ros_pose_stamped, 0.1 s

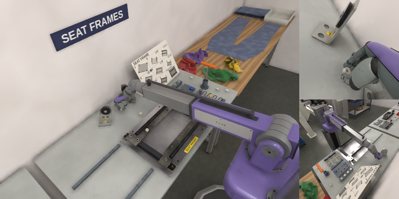R 906 34 36, 0 0 -100, 86 50 0, 12, tips 16 34 122, 23 61 122, 7 60 123, -8 29 71, -16 30 61. Base. Camera 127 646 999, 48 -56 -68, -79 -62 -4
pose: {position: {x: 0.9058, y: 0.0335, z: 0.0356}, orientation: {x: 0.498, y: 0.867, z: -0.002, w: 0.001}}
gripper: {position: 0.0118}
thumb: {thumb_x: 0.0159, thumb_y: 0.0337, thumb_z: 0.1219}
index: {index_x: 0.0234, index_y: 0.0606, index_z: 0.1222}
middle: {middle_x: 0.0070, middle_y: 0.0604, middle_z: 0.1232}
ring: {ring_x: -0.0081, ring_y: 0.0291, ring_z: 0.0712}
little: {little_x: -0.0161, little_y: 0.0303, little_z: 0.0615}
base: {forward: 0.0000, left: 0.0000, turn_left: 0.000}

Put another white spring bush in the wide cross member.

pose: {position: {x: 0.8753, y: 0.0281, z: 0.0744}, orientation: {x: 0.444, y: 0.896, z: -0.003, w: 0.001}}
gripper: {position: 0.0000}
thumb: {thumb_x: 0.0158, thumb_y: 0.0430, thumb_z: 0.1188}
index: {index_x: 0.0233, index_y: 0.0587, index_z: 0.1223}
middle: {middle_x: 0.0064, middle_y: 0.0528, middle_z: 0.1203}
ring: {ring_x: -0.0081, ring_y: 0.0281, ring_z: 0.0672}
little: {little_x: -0.0161, little_y: 0.0299, little_z: 0.0587}
base: {forward: 0.0002, left: -0.0001, turn_left: 0.000}
